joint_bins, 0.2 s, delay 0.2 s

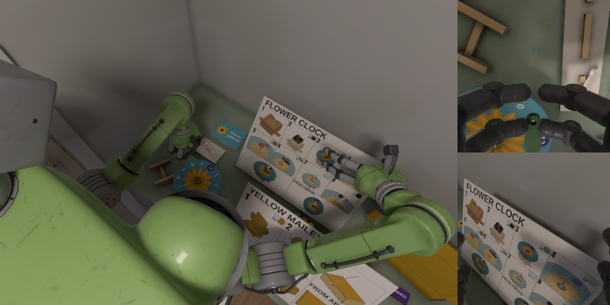R joints 58 -8 60 85 118 -144 101, 460 -418 360, 74 35 -57, 43 -90 0, 126, tips 18 -74 147, 18 74 147, -18 74 147, -18 -74 147. L joints -23 -21 59 75 55 -148 -115, 428 72 115, 3 7 -100, 96 -27 1, 5, tips 18 11 131, 18 -10 130, -18 -13 132, -18 13 131. Torso joints 761. Base. Camera 39 -274 991, 43 21 -88, 40 -92 -2

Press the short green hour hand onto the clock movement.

128 128 128 128 128 128 128 255 128 128 128 128 128 128 128 128 128 128 128 128 112 118 127 135 123 134 138 11 128 128 128 128 128 128 128 128 127 128 128 127 128 128 128 128
